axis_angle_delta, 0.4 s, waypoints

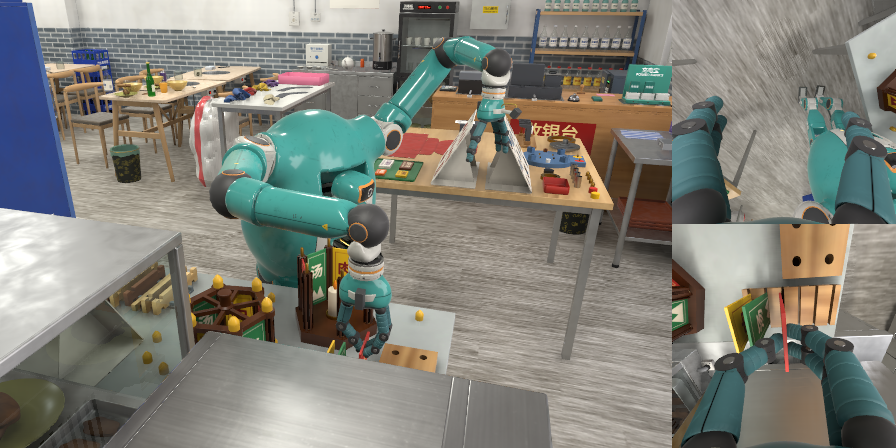R 583 -353 182, 0 0 -100, 83 55 0, 0, tips 0 -7 145, 12 8 146, -12 8 146. L 340 328 370, 0 0 -100, 0 -100 0, 126, tips 0 75 145, 12 -74 147, -12 -74 147. Base. Camera 1156 -902 756, -70 59 -39, 64 76 0

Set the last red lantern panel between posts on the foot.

right position: -0.4 0.4 0.5; rotation: 0.00 0.07 1.00 1.0; thumb: 0.0 3.0 -2.1; index: 0.0 -2.6 -1.5; middle: 0.0 -2.4 -1.4
left position: 0.0 0.0 0.0
